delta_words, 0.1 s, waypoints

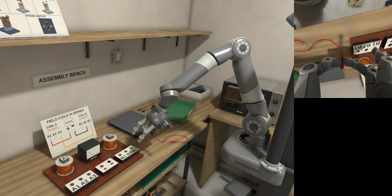R 51 605 1034, -27 94 21, -80 -9 -59, 3, tips 0 -16 157, 30 94 176, 0 10 160, -30 95 176. Base. Camera 743, 2 36 93, 100 -5 0

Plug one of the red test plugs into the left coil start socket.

R left 24 up 6 near 30 tipnear 5 cw 18 tipright 2 close 3t500514491i500501500m500478487r500501500
